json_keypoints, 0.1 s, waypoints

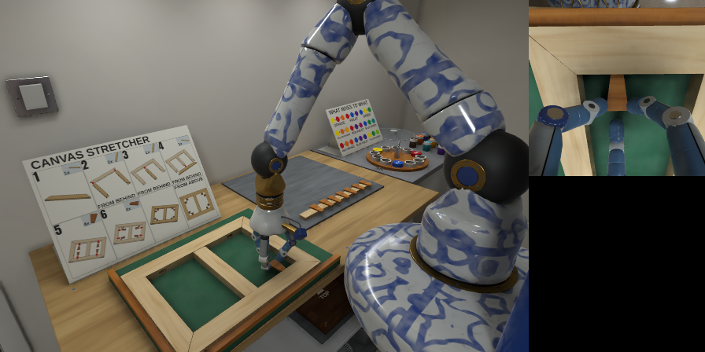R 396 135 835, 1 0 -100, 48 88 0, 22, tips 0 -20 146, 18 11 147, -13 7 145. Base. Camera -52 533 1325, 69 -59 -42, -66 -75 -2
{"arm": {"points": [395.6, 134.3, 955.0, 386.3, 116.3, 834.9, 406.3, 152.7, 835.0], "thumb": [0.0, -20.2, 146.3], "index": [17.8, 10.9, 147.2], "middle": [-13.4, 7.3, 144.7]}, "base": [0.0, 0.0, 0.000]}

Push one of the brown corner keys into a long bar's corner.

{"arm": {"points": [394.1, 133.9, 953.2, 388.0, 122.0, 833.2, 401.3, 146.2, 833.3], "thumb": [0.0, -16.3, 144.9], "index": [14.1, 5.5, 145.2], "middle": [-13.8, 7.8, 144.7]}, "base": [0.5, -0.5, 0.000]}
